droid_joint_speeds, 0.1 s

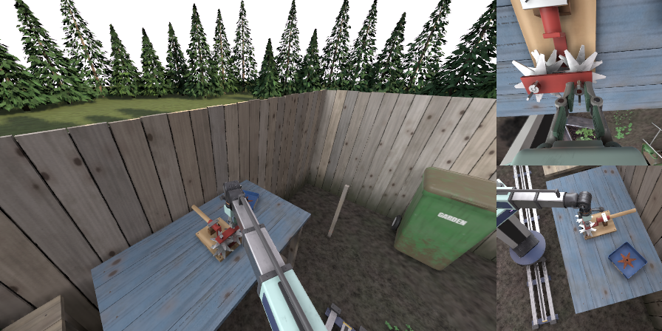R joints -36 95 127 127 0 -95 -22, 626 417 148, -1 0 -100, 85 -53 0, 17. Torso joints 663. Base. Camera 43 192 840, 85 21 -48, 24 -97 0

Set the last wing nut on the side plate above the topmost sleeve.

[-0.01, -0.05, -0.005, -0.005, 0.00, 0.05, 0.01, 1.00, 0.000, 0.000, 0.000, 0.00]
